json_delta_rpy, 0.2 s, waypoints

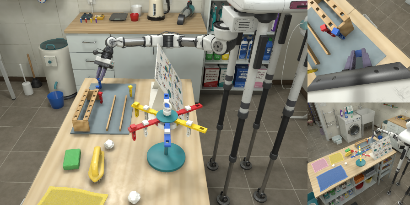R 944 -61 944, 35 50 -79, 82 -57 0, 19. Base. Camera 693 1379 1741, -4 -82 -57, -100 6 -1

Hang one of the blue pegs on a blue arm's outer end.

{"arm": {"position": {"x": 0.0, "y": 0.0, "z": 22.0}, "grip": 0.00}}
